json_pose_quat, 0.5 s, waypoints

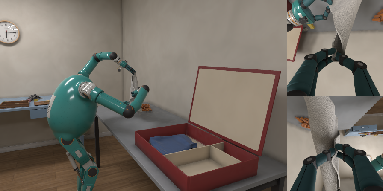R 499 -42 257, 1 94 -35, -100 1 0, 0, tips 0 -6 143, 12 7 145, -12 7 145. L 512 16 456, 71 -32 -63, 30 94 -14, 0, tips 0 6 143, 12 -6 144, -12 -7 144. Base. Camera -251 -1803 608, 42 89 -18, 90 -43 0
{"right": {"position": [0.499, -0.042, 0.257], "rotation": [0.405, -0.577, 0.585, 0.402], "gripper": 0.000, "thumb": [0.000, -0.006, 0.143], "index": [0.012, 0.007, 0.145], "middle": [-0.012, 0.007, 0.145]}, "left": {"position": [0.512, 0.016, 0.456], "rotation": [0.410, 0.109, 0.896, -0.129], "gripper": 0.000, "thumb": [0.000, 0.006, 0.143], "index": [0.012, -0.006, 0.144], "middle": [-0.012, -0.007, 0.144]}, "base": [0.000, 0.000, 0.000]}

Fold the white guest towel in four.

{"right": {"position": [0.496, -0.046, 0.258], "rotation": [0.403, -0.578, 0.587, 0.399], "thumb": [0.000, 0.012, 0.131], "index": [0.012, -0.008, 0.137], "middle": [-0.012, -0.008, 0.137]}, "left": {"position": [0.510, 0.020, 0.450], "rotation": [0.397, 0.123, 0.879, -0.234], "thumb": [0.000, -0.013, 0.131], "index": [0.012, 0.010, 0.136], "middle": [-0.012, 0.009, 0.137]}}
